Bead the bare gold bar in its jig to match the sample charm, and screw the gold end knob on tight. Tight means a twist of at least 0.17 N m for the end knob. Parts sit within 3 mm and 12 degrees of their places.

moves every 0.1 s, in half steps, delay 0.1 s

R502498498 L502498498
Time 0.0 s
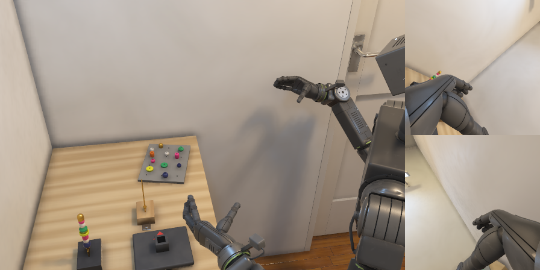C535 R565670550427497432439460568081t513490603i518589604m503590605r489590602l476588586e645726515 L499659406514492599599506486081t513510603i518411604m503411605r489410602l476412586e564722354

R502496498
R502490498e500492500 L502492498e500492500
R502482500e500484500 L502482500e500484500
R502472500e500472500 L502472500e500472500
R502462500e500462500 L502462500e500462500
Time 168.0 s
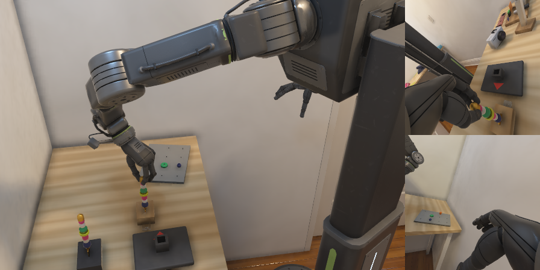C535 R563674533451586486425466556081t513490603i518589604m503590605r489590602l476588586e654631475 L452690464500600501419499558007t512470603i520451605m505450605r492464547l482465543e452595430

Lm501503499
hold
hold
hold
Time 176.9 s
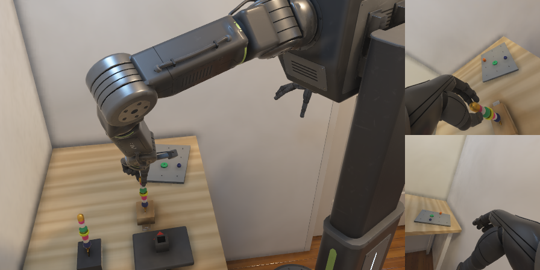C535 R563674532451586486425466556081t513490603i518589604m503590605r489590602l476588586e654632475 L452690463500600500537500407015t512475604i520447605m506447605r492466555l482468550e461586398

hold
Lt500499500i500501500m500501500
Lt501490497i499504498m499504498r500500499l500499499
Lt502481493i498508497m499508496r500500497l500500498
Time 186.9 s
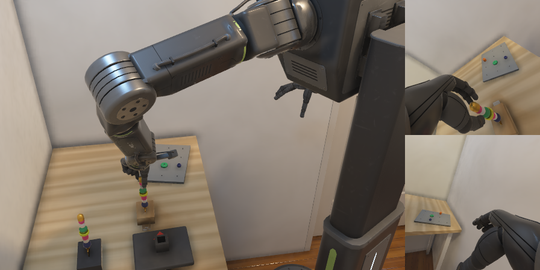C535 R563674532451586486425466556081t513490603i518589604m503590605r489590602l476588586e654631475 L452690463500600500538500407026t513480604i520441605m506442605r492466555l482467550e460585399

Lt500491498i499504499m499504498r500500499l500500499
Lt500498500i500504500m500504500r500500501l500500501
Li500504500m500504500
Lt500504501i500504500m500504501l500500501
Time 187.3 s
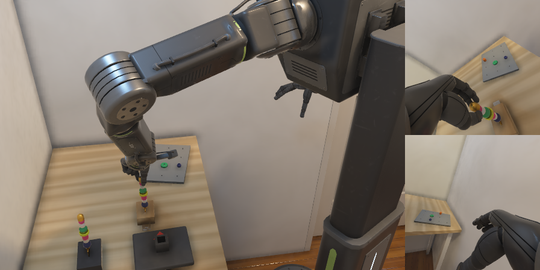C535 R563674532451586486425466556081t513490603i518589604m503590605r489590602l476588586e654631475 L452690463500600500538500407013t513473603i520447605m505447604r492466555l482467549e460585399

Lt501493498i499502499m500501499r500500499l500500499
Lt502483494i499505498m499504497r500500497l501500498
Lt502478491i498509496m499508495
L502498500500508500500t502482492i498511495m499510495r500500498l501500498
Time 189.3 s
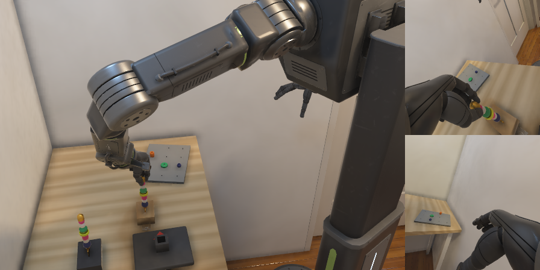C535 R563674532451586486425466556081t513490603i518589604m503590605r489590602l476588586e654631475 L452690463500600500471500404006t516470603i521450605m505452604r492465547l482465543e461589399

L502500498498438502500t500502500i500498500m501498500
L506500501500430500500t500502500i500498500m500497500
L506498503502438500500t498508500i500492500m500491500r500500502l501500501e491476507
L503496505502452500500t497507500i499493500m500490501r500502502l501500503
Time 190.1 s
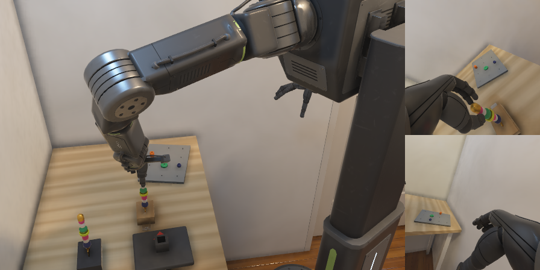C535 R563674532450586486425466556081t513490603i518589604m503590605r489590602l476588586e654632475 L452690464500600501516501401026t514480604i520440605m506441605r492467552l482467547e460585400

L502500498498468502500l500500501
L502500498500474500500l500500501
L502500500500484500500r500500501l500500501
Ll500500501
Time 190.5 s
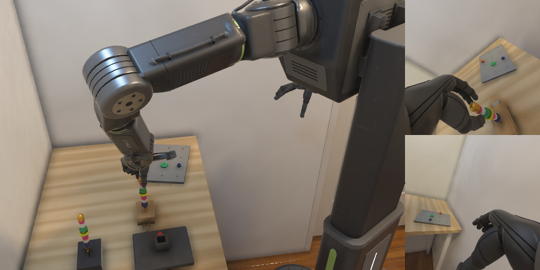C535 R563674532451586486425466556081t513490603i518589604m503590605r489590602l476588586e654632475 L452690463500600500534500406027t513481604i520441605m505441605r492466554l482467548e459584401

Ll500500501
Ll500500501
hold
Lm500501500
Lt499495500i500506500m500506500
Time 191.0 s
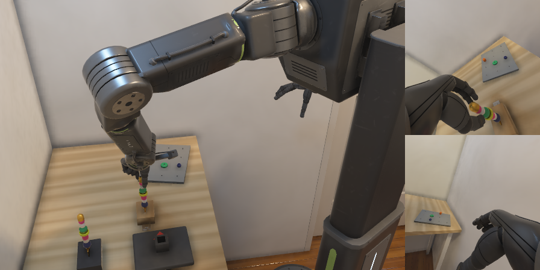C535 R563674532451586486425466556081t513490603i518589604m503590605r489590602l476588586e654632475 L452690463500600500538500407027t513481604i520441605m505441605r492467555l482467549e459584401

Lt499490500i500511500m500511500
Lt500490500i500510500m500505500
Lt500498501i500505500m500505500
Lt500501500i500501500m500501500
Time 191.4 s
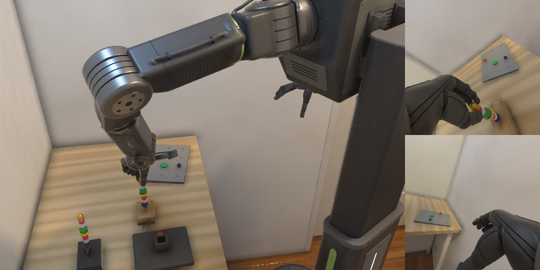C535 R563674532451586486425466556081t513490603i518589604m503590605r489590602l476588586e654632475 L452690463500600500538500407011t513473604i520450606m506448605r492467555l482467550e459584401

Lt501492497i499504498m499506498r500499499l500500499
Lt502482493i498509497m499508496r500500498l500500498
Lt502478491i498510496m499510495r500500497
L502498500500506500500t502480492l501500498
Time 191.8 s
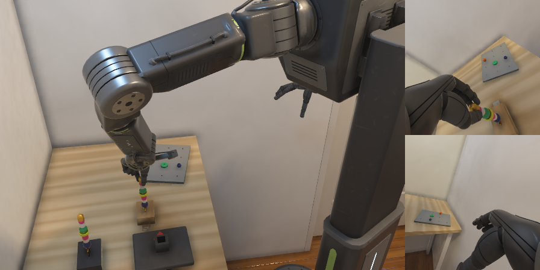C535 R563674532451586486425466556081t513490603i518589604m503590605r489590602l476588586e654632475 L452690463500600500538500407008t513471603i520452605m505450605r492466554l482467548e459584401

L502498500500512500500i498510496m500511495r500500498l501499498
L502498500500520500500t501487496i499506498m500508497r500500498
L502498500500524500500r500500498l500500498
L502498500500526500500t500487495r500500498l500500498
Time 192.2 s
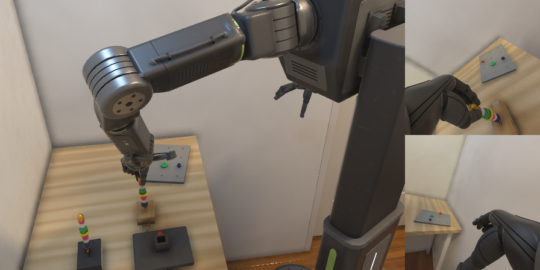C535 R563674532451586486425466556081t513490603i518589604m503590605r489590602l476588586e654632475 L452690463500600500532500405007t513471604i520453605m504450605r492466551l483466546e459584401

L502498500500526500500m500509496r500500498
L502498498500526500500
L502498500500524500500r499499498l500499499
L502498498500524500500
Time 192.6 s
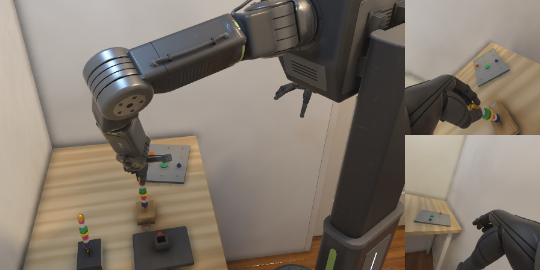C535 R563674532451586486425466556081t513490603i518589604m503590605r489590602l476588586e654632475 L452690463500600500518500402006t514470603i520453605m504450605r492466549l482466544e459584400

Re498500500 L502500500500526500500t498488496l500499499e513516484
L502500498498530500500e518522477
L500498498500548500500
L498496498500566502500t496487495r500499499
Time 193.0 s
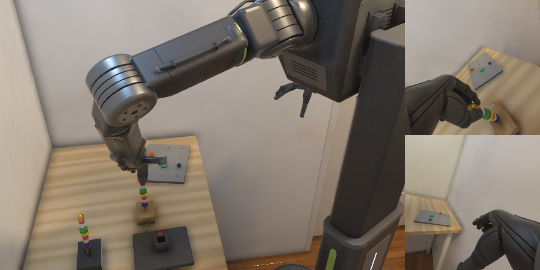C535 R563674532451586486425466556081t513490603i518589604m503590605r489590602l476588586e654631475 L452690464500600500504500400006t515471604i520453605m504451605r491465548l482465543e461586398

L498496500502582500500
L498498502502602500500t496485494i499506498m501509496
L500498502502616498500t496483493i498507497m500510495r500499500
L498498502500628500500t496481492i498508497m500511495
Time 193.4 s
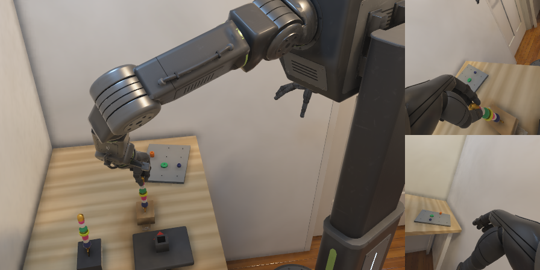C535 R563674532450586486425466556081t513490603i518589604m503590605r489590602l476588586e654631475 L452690463500600500461500408006t515471604i520453605m505451605r491465547l482465543e462591398

L498498502500624500500
L498498500498592500500m500511494
L500498500498554500500
L502498500498524500500
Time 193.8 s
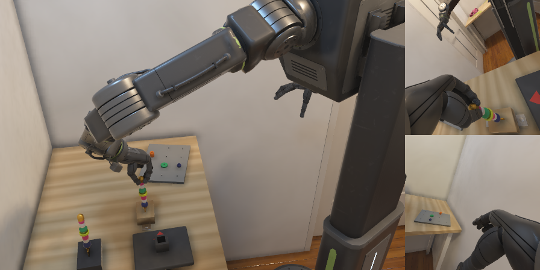C535 R563674533451586486425466556081t513490603i518589604m503590605r489590602l476588586e654631475 L452690463500600501417501445005t514470604i520454605m504451605r492464547l482465543e460598405

hold
L502498500
hold
Lt496487495i499505498m500509496
L502496500t499496499i500501500m500503499
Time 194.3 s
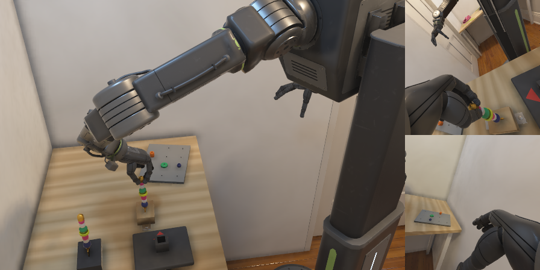C535 R563674532451586486425466556081t513490603i518589604m503590605r489590602l476588586e654631475 L452690463500600500413500450005t514470603i520454605m504451605r492464547l482465543e460599407

L502496500500492500500t500501500i500499500m500499500
L502496500500456500500t500501500i500499500m500499500
L504498501500418500500t500501500i500498500m500498500
L504498499500386500500t500502500i500498500m500498500
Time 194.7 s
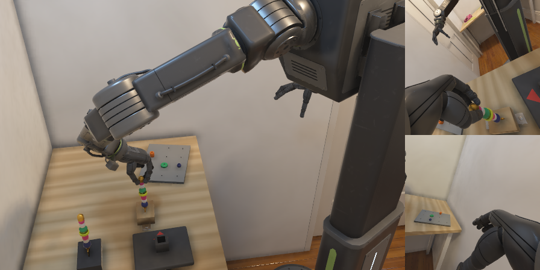C535 R563674533451586486425466556081t513490603i518589604m503590605r489590602l476588586e654631475 L451690463500600500416500446009t514472604i520452605m504449605r492464547l482465543e460599406

L504498499500374502500t499505500i500493500m500495500r500500501l500500501
L502498498500380500500t499505500m501496500r500500503l500502502
L502498498500390500500i500495500r500501503l501502505
L502500498500404500500r500502505l500501503e498462488
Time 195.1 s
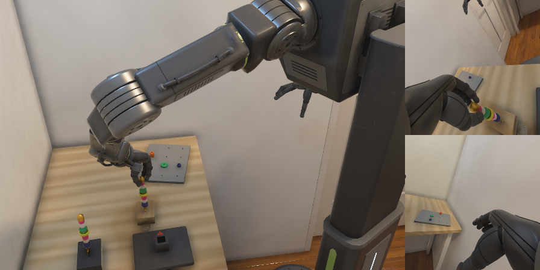C535 R563674532451586486425466556081t513490603i518589604m503590605r489590602l476588586e654631475 L452690463500600499460499408018t514476604i520446605m504445606r492464548l482465544e462592398

L504500501502426500500e489466506
L503496505504448501500r500499503l500500501e485470516
L506496503502464500500r500500502e482474521
L502498498500472502500r500500502l500500501e482474523
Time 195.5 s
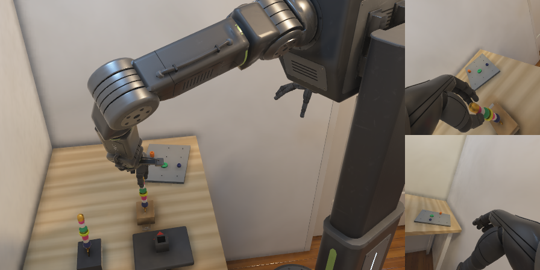C535 R563674532450586486425466556081t513490603i518589604m503590605r489590602l476588586e654631475 L452690463501600500500500400021t513478604i520444605m505444606r492466553l482466547e461587398

L502498498500474500500l500500501
L499498496500476502500l500500501
L501500496500476500500
L500500498500476500500
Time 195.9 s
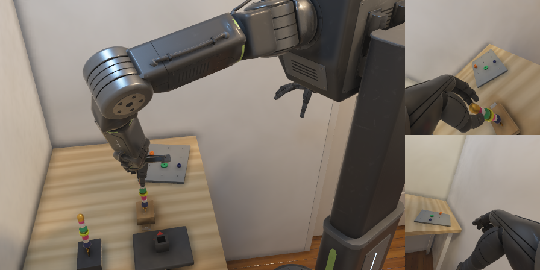C535 R563674532451586486425466556081t513490603i518589604m503590605r489590602l476588586e654631475 L452690464500600501518500402021t513478604i520444605m505444606r492466555l482467549e459584401

L502500498500476500500l501500501
L502500500498476500500
L502500500498476500500
L502498500498482502500l500501501
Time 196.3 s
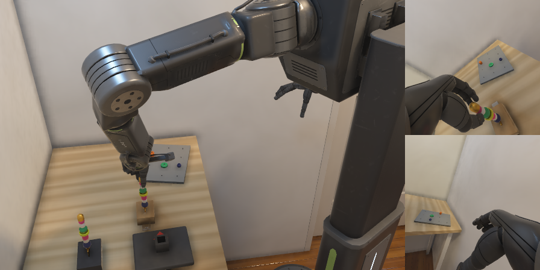C535 R563674532451586486425466556081t513490603i518589604m503590605r489590602l476588586e654631475 L452690463500600501529501404021t513478604i520444605m505444606r492466555l482467549e458583402

hold
hold
hold
hold
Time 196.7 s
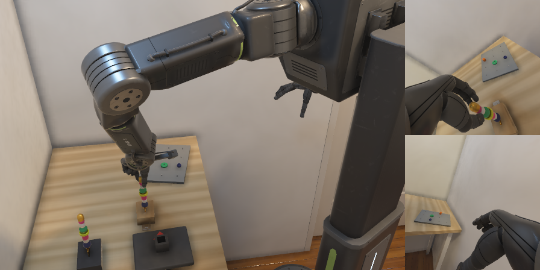C535 R563674532451586486425466556081t513490603i518589604m503590605r489590602l476588586e654631475 L452690463500600500537500407021t513478604i520444605m505444606r492466555l482467550e458583402

L502500500
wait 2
Lt499499501i500501501m501503500
Lt499494501i500504501m501506500
Lt500496500i500505500
Lt500494500i500507500m500505500
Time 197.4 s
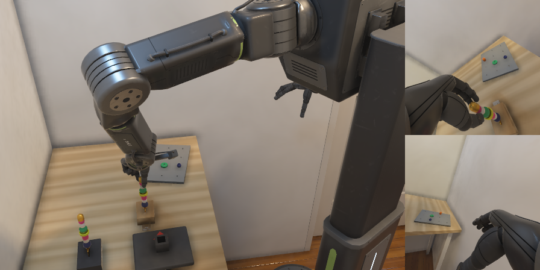C535 R563674532451586486425466556081t513490603i518589604m503590605r489590602l476588586e654631475 L452690463500600500538500407018t512476605i520445606m506447606r492466555l482468550e458583403

Lt500496499i500503499m499502499
Lt501487496i499507498m499506497r500500499l500499498
Lt503477490i498511495m499510494r500500497l501500498
Lt504474488i497513495m499512494l501500498
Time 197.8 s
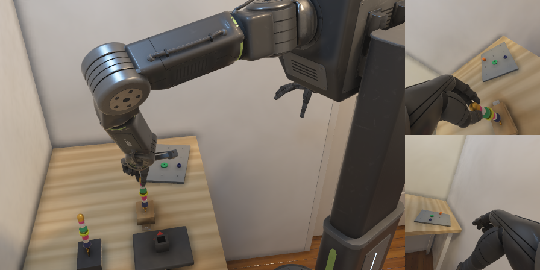C535 R563674532451586486425466556081t513490603i518589604m503590605r489590602l476588586e654631475 L452690463500600500538500407009t512472604i520450605m505450605r492466555l482467550e458583403

Lr500500498l501500498
L502498500500506500500i498513495m500513494r500500498l500500498
L502498500500514500500i498514494r500500498l500500498
L502498500500522500500t503477489r500500498l500500498
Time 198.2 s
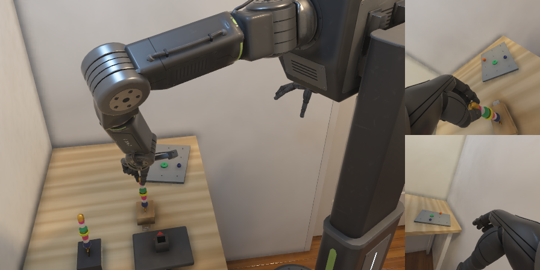C535 R563674532451586486425466556081t513490603i518589604m503590605r489590602l476588586e654631475 L452690463500600500537500407006t512469603i520450605m503451605r492466552l483467547e458583403

L502498500500524500500
L502498500500526500500t502478490m500511494r500500498l500499498
L502498498500526500500t502479491i498513495m501510495r500500498
L502498500500526500500t501479491l500499498
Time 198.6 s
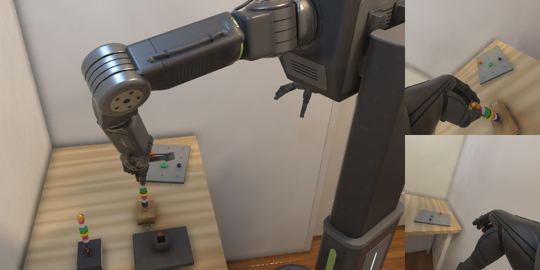C535 R563674532451586486425466556081t513490603i518589604m503590605r489590602l476588586e654631475 L452690463500600500528500404006t513470604i520450605m504452605r492466550l482467545e458583402

L504498501500526498500t500480491m501509495r500499499e513516484
L504498501500526500500t499480492i497512495m499508496l500499499e516520476
L502500498500526500500t499481492e521526471
L503498496500530500500t498482493m499507497r499499499
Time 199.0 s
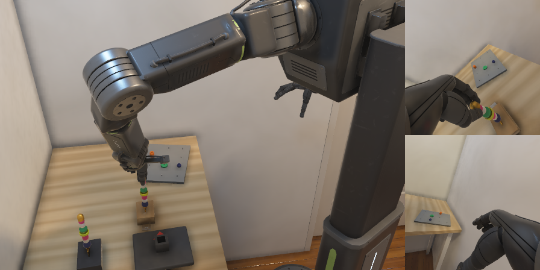C535 R563674532451586486425466556081t513490603i518589604m503590605r489590602l476588586e654631475 L452690464500600500513500401006t514470604i520450605m505452604r492465548l482466543e460585400

L499498496498552500500m500507497e517530481
L498498498500582500500t498480491m500508496
L498498500502584500500
L500496500502560500500
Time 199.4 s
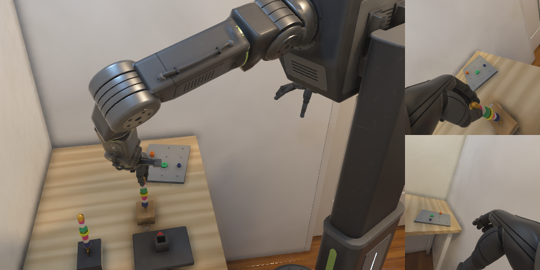C535 R563674532450586486425466556081t513490603i518589604m503590605r489590602l476588586e654632475 L452690463500600499488499401006t514470604i520450605m504453604r491465547l482465543e462589397

Lt498479490i498514494r500499500
Lt497477490i498515494m501509496
L502498500500504500500
hold
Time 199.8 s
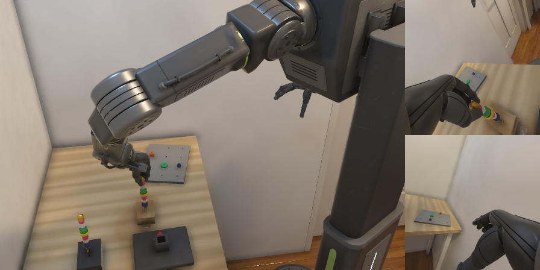C535 R563674532451586486425466556081t513490603i518589604m503590605r489590602l476588586e654632475 L452690463500600500464500407005t515469604i520450605m504453604r491464547l482465543e462592398

L502498500t497478490m499508496
Lt496481492i497512495m499506497
L502498500500522500500t495483493i497511496
L502498500500556500500t496484493i497510496m500506497
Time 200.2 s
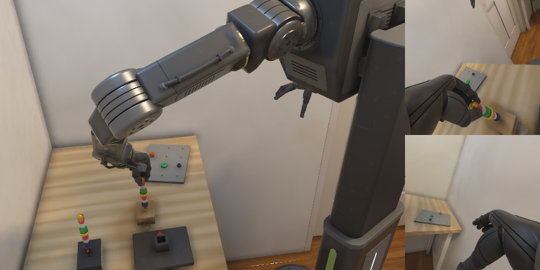C535 R563674532451586486425466556081t513490603i518589604m503590605r489590602l476588586e654632475 L452690463500600500463500407006t514470604i521451605m505452605r491464547l482465543e462592398

L502498502500588500500t496485494
L502498502500608500500
L500498502500594500500t497482493i498511496
L500498500500562500500t498481492m500508497
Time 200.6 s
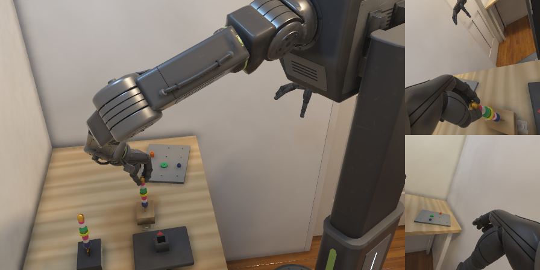C535 R563674532451586486425466556081t513490603i518589604m503590605r489590602l476588586e654632475 L452690463500600500433500426006t513470604i520451605m504452605r491464547l482465543e462597401

Lt499480491i497511495m500509496
hold
Lt499481492
Li498512495
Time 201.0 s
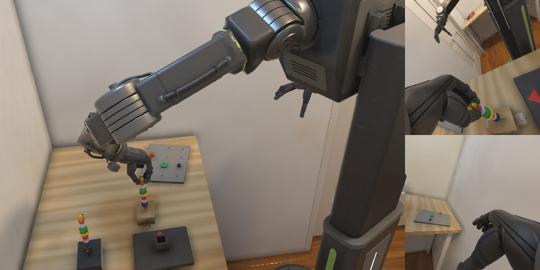C535 R563674533451586486425466556081t513490603i518589604m503590605r489590602l476588586e654632475 L451690463500600501416501446006t512470604i519451605m504452605r491464547l482465543e461600405

L502498500498502500500t499478490i498514495m500510495
L502498502500524500500
L502498502500556500500
L502498502500588502500m501510495e489526553
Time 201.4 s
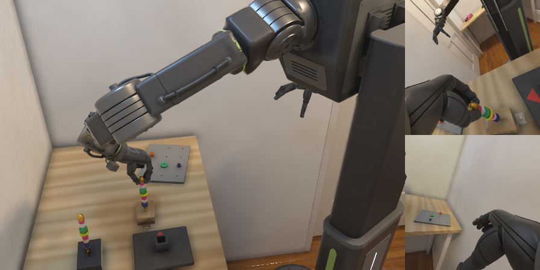C535 R563674532451586486425466556081t513490603i518589604m503590605r489590602l476588586e654632475 L451690463500600500413501451006t512470604i519450605m504452605r491464547l482465543e461601406

L502498502500606502500t499479491i499513494e483520568
L500498502498594502500
L500496502498564500500t497480492i498512495m500508497
Lt496481492m500507497
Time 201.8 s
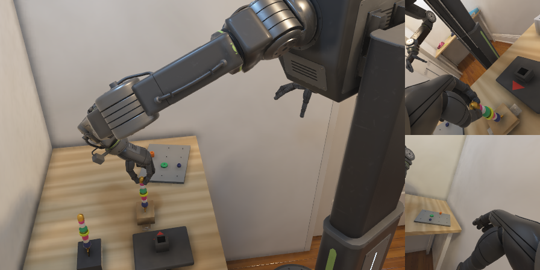C535 R563674533451586486425466556081t513490603i518589604m503590605r489590602l476588586e654631475 L451690464500600501400500497006t513470604i520451605m505452605r491464547l482465543e459604414

Lm500506497
L502498498t496482492
Lt496483493i499512495
Lt496484493
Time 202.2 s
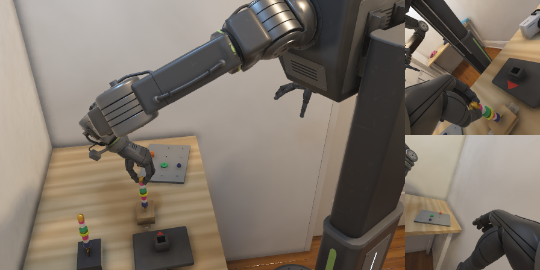C535 R563674532451586486425466556081t513490603i518589604m503590605r489590602l476588586e654631475 L451690464501600500400501506006t513470604i519450605m505452605r491464547l482465543e459605416

Lt498492497i499506498m500503499
L502496498t500501500i499499500m500500501e496492501
L502496498500474502500i499498500m500499500e496480487
L502496498500430502500t500501500i499498500m500498499
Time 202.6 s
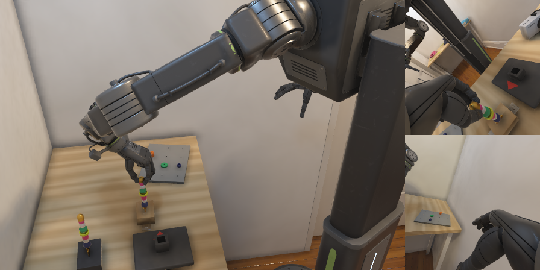C535 R563674533451586486425466556081t513490603i518589604m503590605r489590602l476588586e654631475 L451690464500600500400500506009t514472604i520449605m505451606r491464547l482465543e458605417

L504498499500388500500t499501500i499498500m500498499
L505498497500362500500t500503500i499497500m500497500
L503498496502350500500t500506500i500495500m500493500r500500502l500501501
L503498496502346500500t500505500i501497500m500494500r500502505l500502504
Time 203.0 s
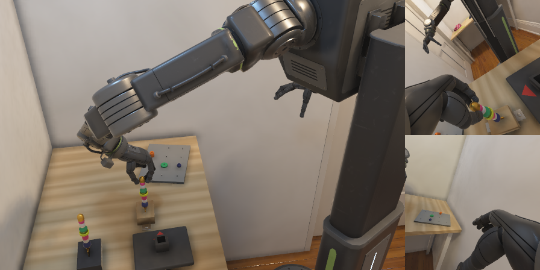C535 R563674533451586486425466556081t513490603i518589604m503590605r489590602l476588586e654631475 L452690464500600500411499454015t513474604i519445605m505448605r491464547l482465543e459600410

L502496498502346500500r500501503l500501503
L502498498500346500500r500503504
L502498498500368500500r500502503l500500501
L502498498502404500500
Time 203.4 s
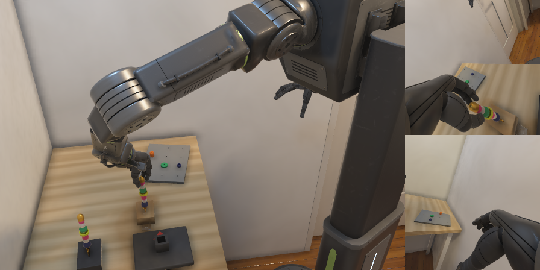C535 R563674532450586486425466556081t513490603i518589604m503590605r489590602l476588586e654631475 L452691463500600498471498404022t513478604i520443605m505443605r491467552l481466546e462592399

L505494505506438499500m501500500l500500501e494474501
L507496507506462499500r500499501l501500501e487476516
L505496505504472501500l501500501e482476521
L502496500500476500500r500499501l500500501
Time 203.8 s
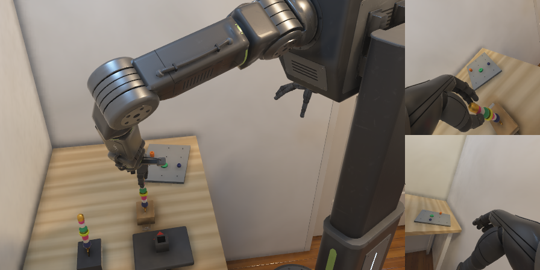C535 R563674532450586486425466556081t513490603i518589604m503590605r489590602l476588586e654631475 L452690464500600500506500400023t513478604i520443605m506443605r491467554l482467547e461587398

L500498498500476500500l500500501
L501498496498476500500r500500501l500500501
L501500496498476502500l500500501
L502500498498478502500
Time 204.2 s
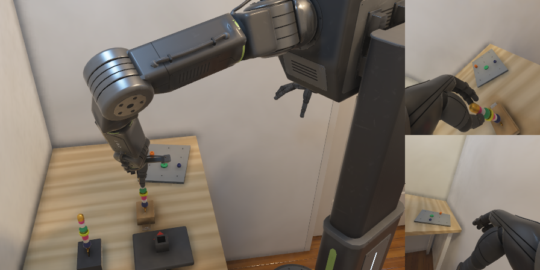C535 R563674532451586486425466556081t513490603i518589604m503590605r489590602l476588586e654631475 L452690464500600501519500402023t513478604i520443605m506443605r491466555l482467549e459584400

L502500498500478502500
L502500500500478500500l501500501
L502500500500476500500
L502498500500478500500
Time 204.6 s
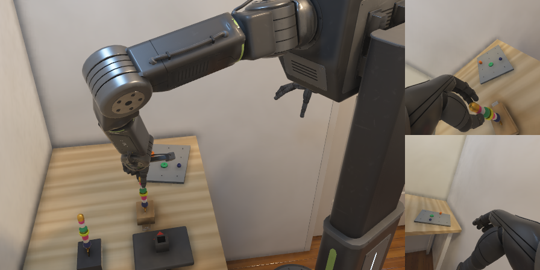C535 R563674532451586486425466556081t513490603i518589604m503590605r489590602l476588586e654631475 L452690463500600500530500405023t513478604i520443605m506443605r492466556l482467550e459584401

hold
hold
hold
hold
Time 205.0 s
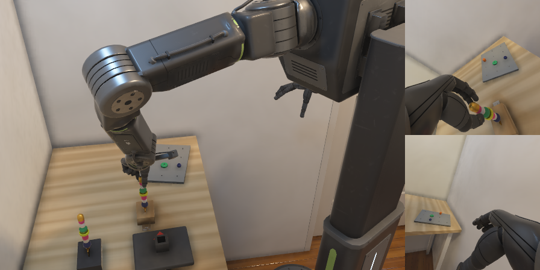C535 R563674532451586486425466556081t513490603i518589604m503590605r489590602l476588586e654631475 L452690463500600500537500407023t513478604i520443605m506443605r492466556l482467550e459584401

Lt500499500i500502500m500501500
Lt500496500i500505500m500504500
Li500505500
Lt499496500i500506500m500504500
Lt499496500i500505500m500504500
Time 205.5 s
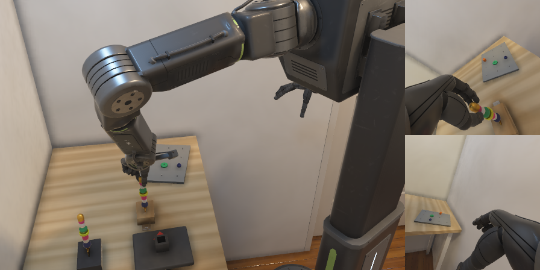C535 R563674532451586486425466556081t513490603i518589604m503590605r489590602l476588586e654631475 L452690463500600500538500407016t513475604i520447606m506446605r492466556l482467550e459584401

Lm500504500
Lt500499500i500502499m500501500
Lt502488496i499506498m499505498r500500498l500500499
Lt503478491i498511496m499509495l500500498
Lt503474488i497513495m499512494r500500497
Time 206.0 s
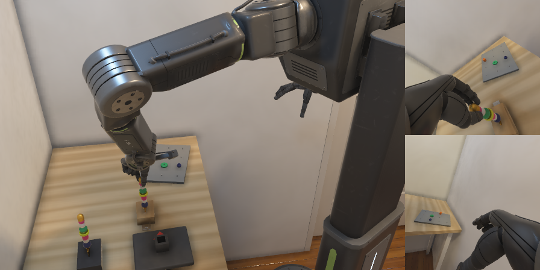C535 R563674532451586486425466556081t513490603i518589604m503590605r489590602l476588586e654631475 L452690463500600500538500407010t513473604i520452605m505449605r492466555l482467550e459584401

Lt502478490i498510495l500500498
L502498500500508500500t499485494i499507497m500510495r500500498l501500498
L502498500500516500500t498486495i499506498r500500498
L500498500500524500500m500511495r500500498l500500498
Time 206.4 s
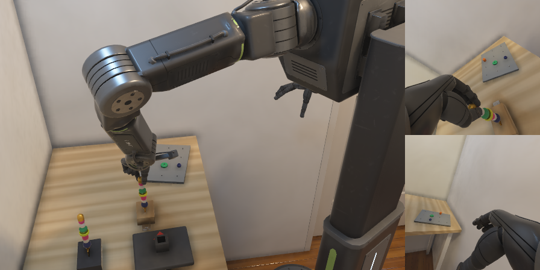C535 R563674532451586486425466556081t513490603i518589604m503590605r489590602l476588586e654631475 L452690463500600500537500407004t515469603i520455604m505449605r492466552l482467547e459584401

L502500500500530500500t497485494r500500498
L502500500500532500500
L502498500500532500500t496486495i499505498m499509496r500500498l500499498
L504498501500532500500e513514484
